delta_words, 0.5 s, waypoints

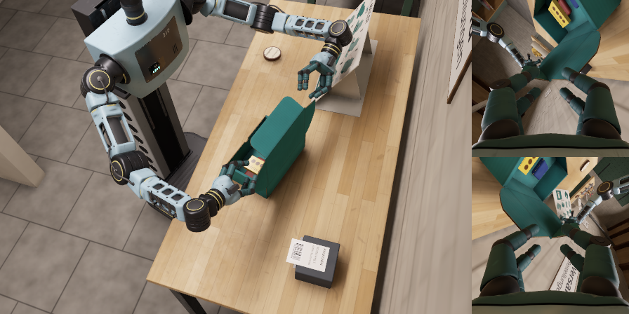R -81 1082 639, 56 35 75, -45 -64 63, 31, tips 19 -24 131, 19 24 131, -19 24 131, -19 -24 131. L 129 1082 937, -53 34 -78, 74 63 -22, 31, tips 18 24 131, 19 -23 131, -19 -24 131, -19 24 131. Base. Camera 2119, -9 84 54, 99 10 0

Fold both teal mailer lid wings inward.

R right 10 down 2 near 26 tipnear 28 ccw 17 tipright 10 close 2t500501500i500498500m500499500r500502500 L right 27 down 3 near 1 cw 17 tipright 30 close 2t500499500i500502500m500501501r500498500 B500500500
